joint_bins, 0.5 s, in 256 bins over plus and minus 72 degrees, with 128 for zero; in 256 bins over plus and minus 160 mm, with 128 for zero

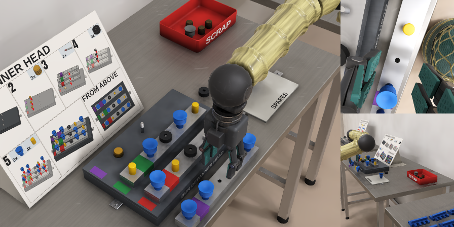R joints 124 49 78 128 -64 -88 1, 530 -133 945, 1 0 -100, -97 25 -1, 56. Torso joints 429. Base. Camera 343 642 1871, 27 -66 -70, -93 -38 0

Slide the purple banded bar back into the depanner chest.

126 128 126 130 125 130 129 126 128 128 128 128
